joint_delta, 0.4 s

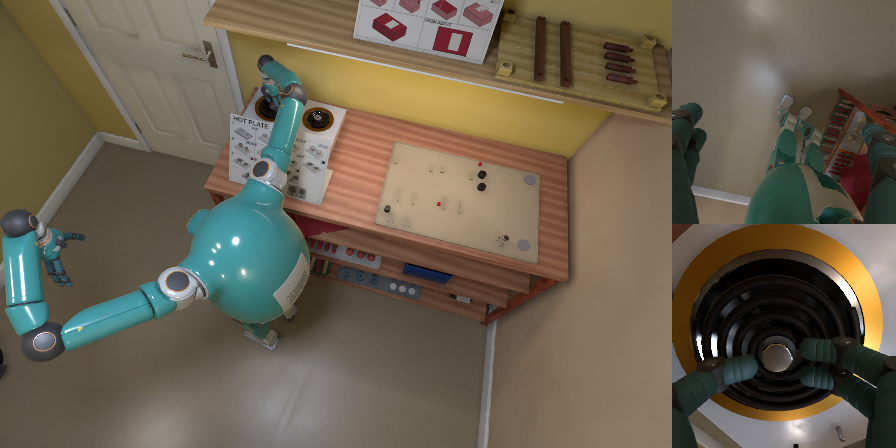R joints 81 99 -100 61 -62 74 -9, 349 -701 950, -2 0 -100, -95 31 1, 30, tips 0 -28 129, 12 19 131, -12 19 131. L joints 112 91 -70 108 -61 108 -14, 359 320 1195, 0 0 -100, 47 -88 0, 126, tips 0 75 145, 12 -74 147, -12 -74 147. Torso joints 482. Base. Camera -522 336 2313, 20 -42 -89, -87 -49 3

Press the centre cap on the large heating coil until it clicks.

R506503504499495509500499t500504500i500503500m500503500 B500500500
